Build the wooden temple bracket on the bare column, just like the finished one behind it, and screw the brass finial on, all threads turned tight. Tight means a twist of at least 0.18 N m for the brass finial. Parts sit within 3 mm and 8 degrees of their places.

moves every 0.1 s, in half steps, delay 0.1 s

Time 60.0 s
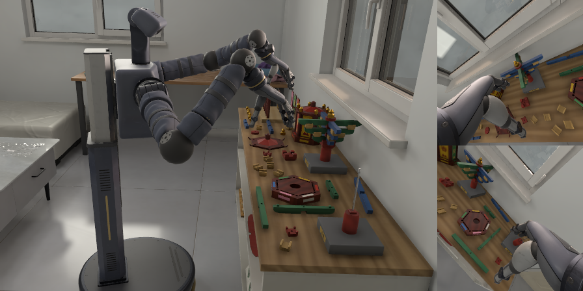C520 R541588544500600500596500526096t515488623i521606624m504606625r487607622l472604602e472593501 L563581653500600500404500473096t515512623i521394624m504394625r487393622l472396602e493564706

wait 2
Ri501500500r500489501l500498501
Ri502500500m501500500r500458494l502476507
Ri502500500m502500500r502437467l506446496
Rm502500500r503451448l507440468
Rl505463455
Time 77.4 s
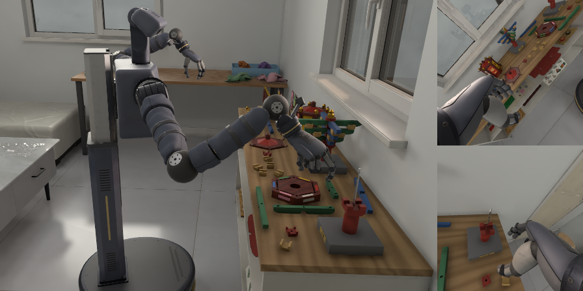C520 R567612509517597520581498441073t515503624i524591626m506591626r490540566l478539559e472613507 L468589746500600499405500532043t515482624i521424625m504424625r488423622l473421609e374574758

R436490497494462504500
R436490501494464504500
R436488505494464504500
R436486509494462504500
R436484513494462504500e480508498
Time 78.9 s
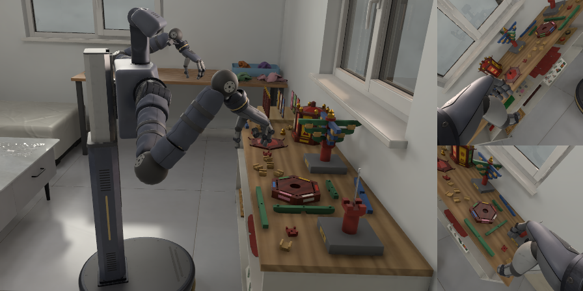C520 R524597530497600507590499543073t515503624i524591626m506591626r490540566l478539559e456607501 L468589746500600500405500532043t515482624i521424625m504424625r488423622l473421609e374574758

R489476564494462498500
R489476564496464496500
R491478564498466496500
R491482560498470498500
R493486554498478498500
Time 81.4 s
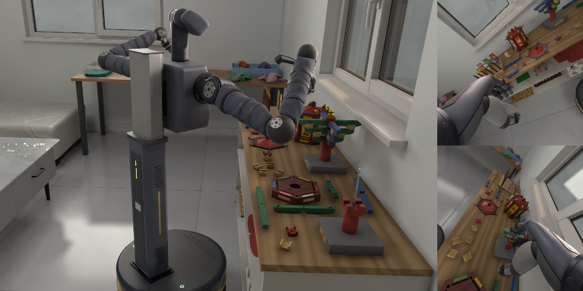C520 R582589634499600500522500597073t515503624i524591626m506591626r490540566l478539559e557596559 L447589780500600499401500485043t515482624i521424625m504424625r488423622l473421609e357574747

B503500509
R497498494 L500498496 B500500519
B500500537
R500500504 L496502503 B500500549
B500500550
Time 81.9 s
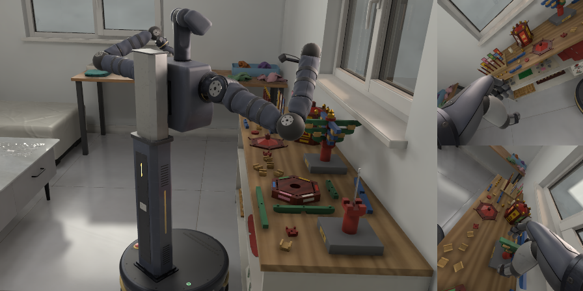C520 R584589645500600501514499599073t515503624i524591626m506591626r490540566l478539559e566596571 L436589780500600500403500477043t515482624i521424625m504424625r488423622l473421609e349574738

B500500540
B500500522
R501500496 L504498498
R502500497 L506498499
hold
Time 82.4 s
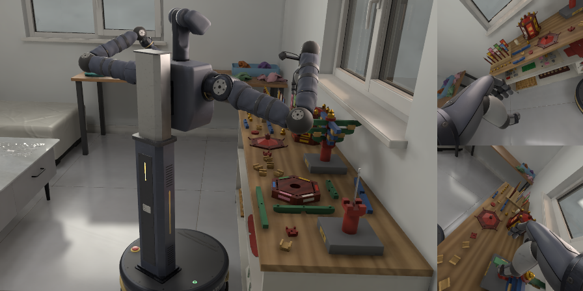C520 R584589659500600500504500600073t515503624i524591626m506591626r490540566l478539559e572596580 L423589778501600500406501467043t515482624i521424625m504424625r488423622l473421609e342574729

hold
hold
hold
hold
E497499
E480494
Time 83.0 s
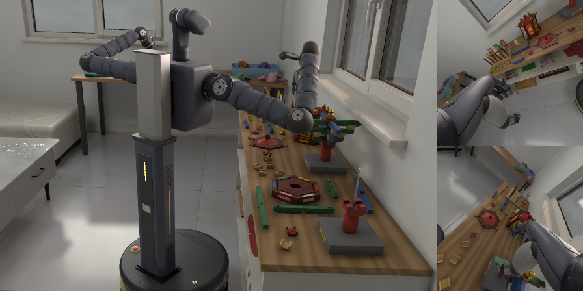C520 R584589658500600501504500600073t515503624i524591626m506591626r490540566l478539559e572596580 L424589778500600500405500467043t515482624i521424625m504424625r488423622l473421609e342574730

E451486
E416476
E387468
E371463
E369462
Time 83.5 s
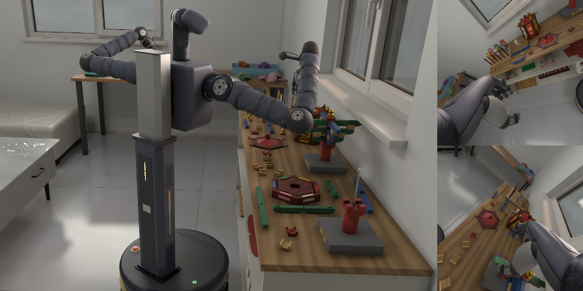C520 R584589658500600501504500600073t515503624i524591626m506591626r490540566l478539559e572596580 L424589778500600500405500467043t515482624i521424625m504424625r488423622l473421609e342574730

E383466
E411474
E448485
hold
hold
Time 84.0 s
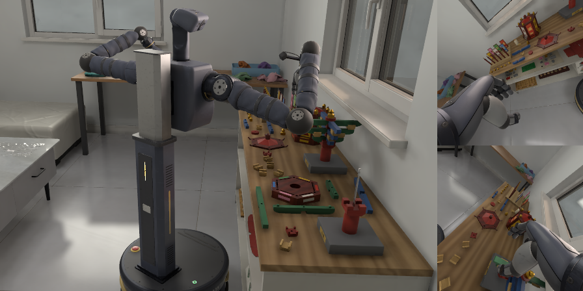C520 R584589658500600500504500600073t515503624i524591626m506591626r490540566l478539559e572596580 L424589778500600500405500467043t515482624i521424625m504424625r488423622l473421609e342574730

hold
hold
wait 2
B500500499
B500500494
B500500484
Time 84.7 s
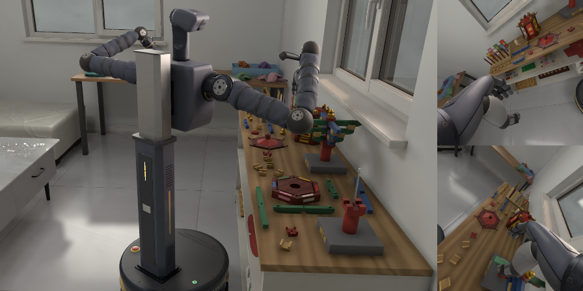C520 R584589658500600500505500600073t515503624i524591626m506591626r490540566l478539559e571596579 L424589778500600500405500468043t515482624i521424625m504424625r488423622l473421609e343574730

B500500472
R501500498 L502500499 B500500461
B500500452
L502500499 B500500444
R499500498 L502500499 B500500437
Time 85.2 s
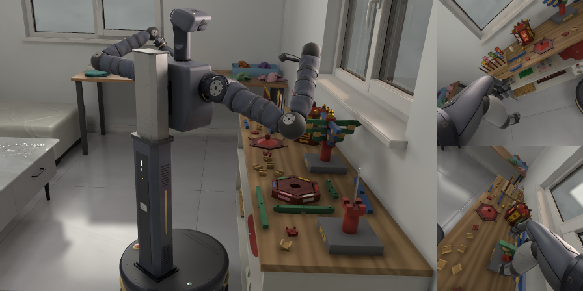C520 R584589637500600500520500598073t515503624i524591626m506591626r490540566l478539559e559596562 L445589781500600500401500483043t515482624i521424625m504424625r488423622l473421609e357574746

B500500431
L502498499 B500500426
B500500423
R499500498 B500500422
B500500422
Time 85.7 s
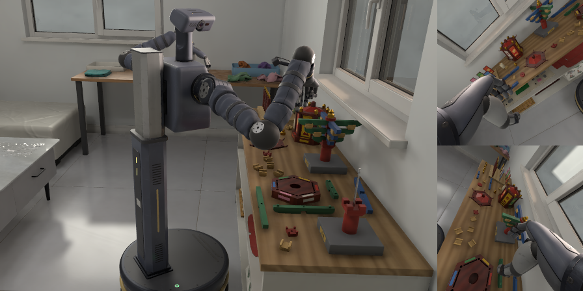C520 R575589601500600501547500588073t515503624i524591626m506591626r490540566l478539559e530596536 L482589778500600500401500511043t515482624i521424625m504424625r488423622l473421609e388574770

B500500423
B500500426
B500500432
B500500438
B500500446
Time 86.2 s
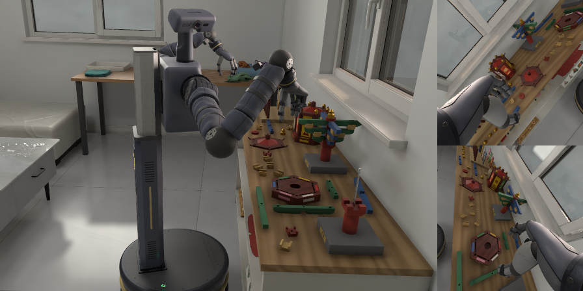C520 R557589570500600501569499573073t515503624i524591626m506591626r490540566l478539559e496596519 L515589765500600500407500537043t515482624i521424625m504424625r488423622l473421609e422574783

R502500501 B500500454
L499500502 B500500464
B500500474
B500500485
R501500503 L496500503
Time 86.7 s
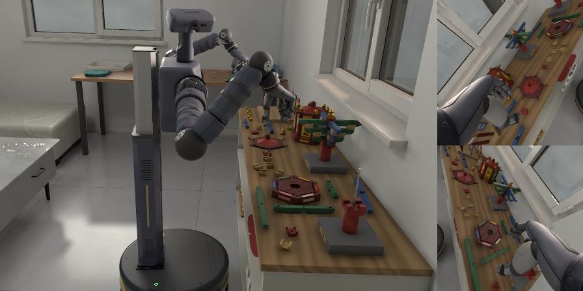C520 R546589557500600501577499564073t515503624i524591626m506591626r490540566l478539559e479596515 L529589757500600500413500549043t515482624i521424625m504424625r488423622l473421609e439574786

hold
hold
hold
hold
E503500
E521500
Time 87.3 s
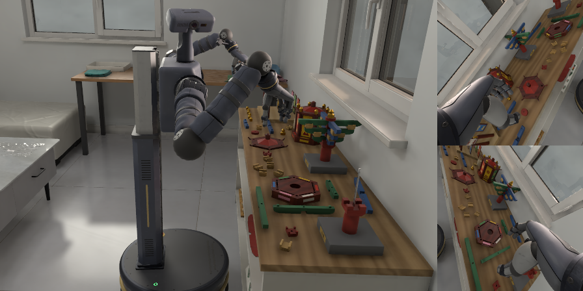C520 R546589558500600501577500564073t515503624i524591626m506591626r490540566l478539559e479596515 L529589757500600500413500549043t515482624i521424625m504424625r488423622l473421609e438574786

E551501
E585502
E614503
E631504
E634504
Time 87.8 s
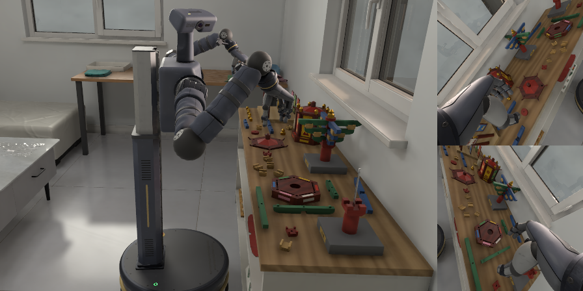C520 R546589558500600501577500564073t515503624i524591626m506591626r490540566l478539559e480596515 L529589757500600500413500549043t515482624i521424625m504424625r488423622l473421609e438574786

E622504
E597503
E561502
hold
hold
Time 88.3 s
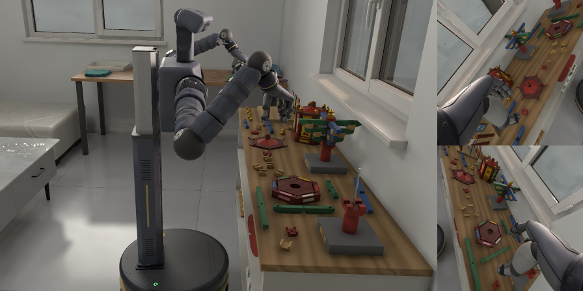C520 R546589558500600501577500564073t515503624i524591626m506591626r490540566l478539559e480596515 L529589757500600500413500549043t515482624i521424625m504424625r488423622l473421609e438574786

hold
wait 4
Lt500503501i500497501m500502499
Lt500510502i498488502m500515491r500509498l500504500
Lt500520501i496480501m501528474r501527482l504523494
Lt500524499i495480499m502528458r502534462l506537477
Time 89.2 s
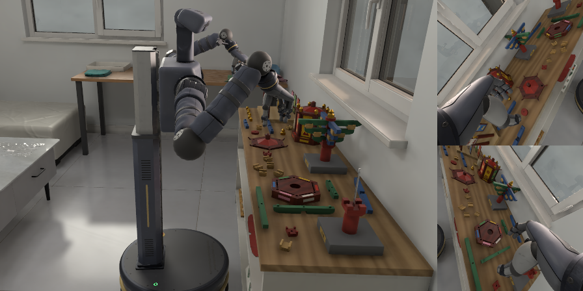C520 R546589558500600501577500564073t515503624i524591626m506591626r490540566l478539559e479596515 L529589757500600500413500549052t515493626i519411627m504442613r488436616l474430608e438574786

Lt500519497i496484496m502515464r502524452l506533457
Lm501504481r501509466l502516462
Lm500501494l500502478
Lm500500496r500500495l500499494
Ll501500498
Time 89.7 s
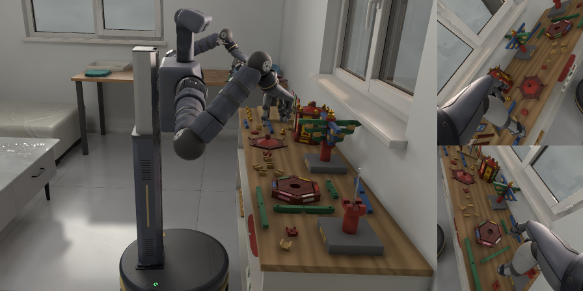C520 R546589558500600501577500564073t515503624i524591626m506591626r490540566l478539559e479596515 L529589757500600500413500549069t515512623i515399625m506457576r490460567l478462563e438574786

L504510512498498500500t500488501i500507500l501499497
L509530533496496503500t500484501i500511500
L514550553494490503500t500486501i500511500
L518570566491482505500t500488500i500511500
L521580572487478506500t500487500i500512500
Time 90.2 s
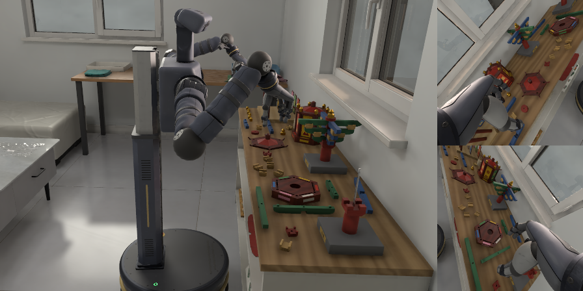C520 R546589558500600501577499564073t515503624i524591626m506591626r490540566l478539559e479596515 L531599767497600494409500542045t515495625i515412626m506457575r490460566l479461560e436573785

L521584572486478504500t500488500i500511500
L521584572486478504500t500499500i500501500
L521584572486478504500t501492499i501508499m500500498r500499499l500500499
L518586570486478504500t500499500i500504500m500500499r500499500l500501500
L518586570486478504500t500497500i500504500m500500501l500501500
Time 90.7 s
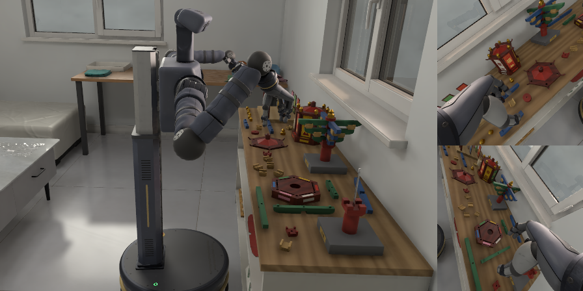C520 R546589558500600501577499564073t515503624i524591626m506591626r490540566l478539559e479596515 L537623786495598479402500522026t515482624i516425625m506457573r490460566l479461559e439573786

L518586570486478502500t500493499i500507499m500500501r500500499l500500499
L518586568486478502500t501480496i502519496m500500497r500500497l501499498
L518586564486478500500t500498500i500502500m500499500r500501500l500499500
L517586560486478500500t500506501i499492501m500500501r500500501l500500501
L513580551488482500500r500500502
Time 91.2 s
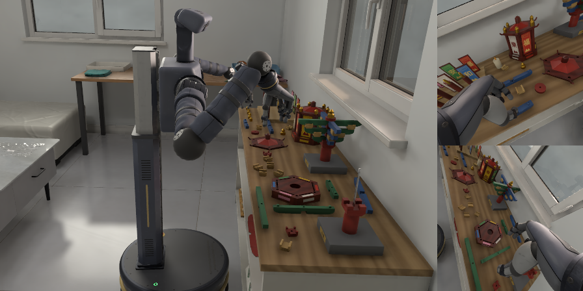C520 R546589558500600501577499564073t515503624i524591626m506591626r490540566l478539559e479596515 L542646804499594465400500501017t515476624i516431625m506456574r490460565l478461559e452578789

L509568535492488499500
L505544519498492500500
L501518506t500501500
hold
hold
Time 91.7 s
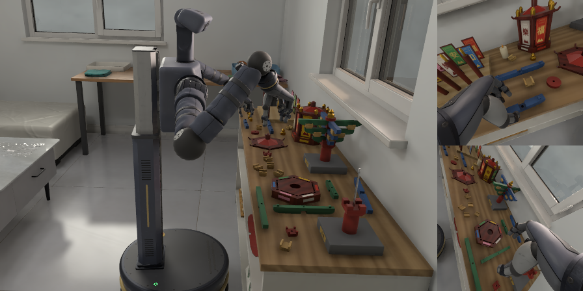C520 R546589558500600501577499564073t515503624i524591626m506591626r490540566l478539559e479596515 L543657809502592461400500495024t515480624i515426625m506457574r490460566l478461559e458581790

hold
hold
hold
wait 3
L502514498t500495500i500504500
L503530495
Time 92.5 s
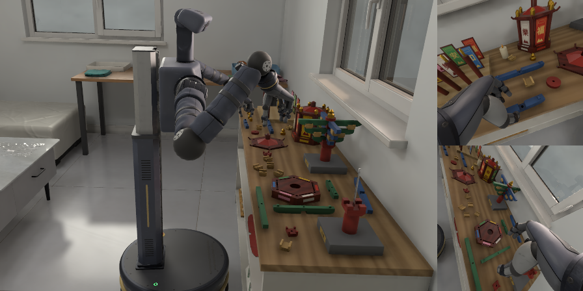C520 R546589558500600501577500564073t515503624i524591626m506591626r490540566l478539559e480596515 L543658809502592462400500495023t515480624i515427625m506457574r490460566l478461559e458581790

L504536497i500504500
L500534500t500497500i500504500
L500526498t500497500
L500516500t500497500i500504500
L500508500t500497500i500504500
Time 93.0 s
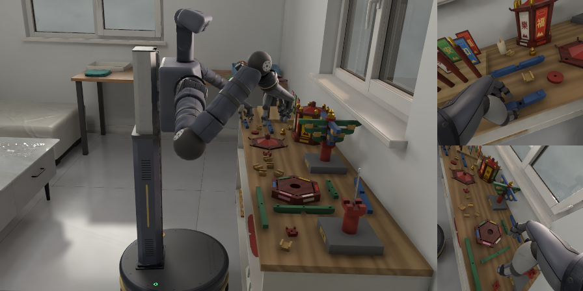C520 R546589558500600501577500564073t515503624i524591626m506591626r490540566l478539559e479596515 L544665808502592461400500495014t515474624i515432625m506457574r490460566l478461559e462583790

Lt500497500
Lt500497500i500504500
Lt500496500i500504500
Li500504500
Lt499496500i500504500
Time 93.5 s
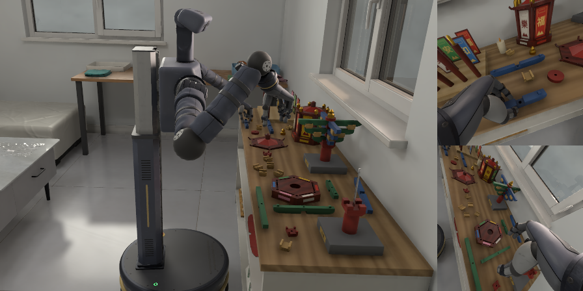C520 R546589558500600501577500564073t515503624i524591626m506591626r490540566l478539559e479596515 L544666808502592462400500495007t515469624i516438625m506457574r490460566l478461559e462583790

Lt499500500i500501500
L500496498t500495498i500506498m500500499r500500499l501500499
L504476487t501489496i501511496m500500497r500500497l501500497
L510452474498498500500t502486496i502513496
L519436453498496500500i502512496m500500497r500500497l501500497
L527430435500494500500m500500497r500500497
